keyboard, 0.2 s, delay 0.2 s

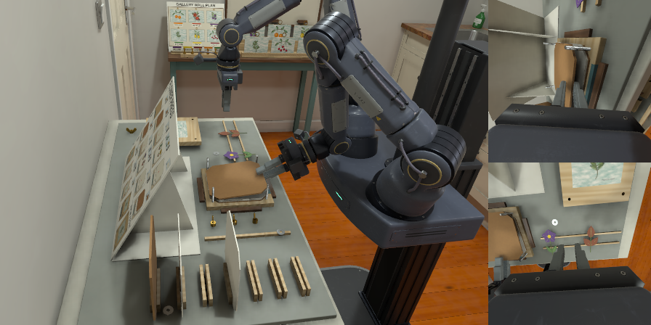R -24 497 1119, 0 100 0, -18 0 98, 20. L 90 596 895, -87 47 -15, 46 88 8, 14. Base. Camera 656, 4 53 85, 100 -7 0

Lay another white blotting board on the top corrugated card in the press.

L> d7 w1
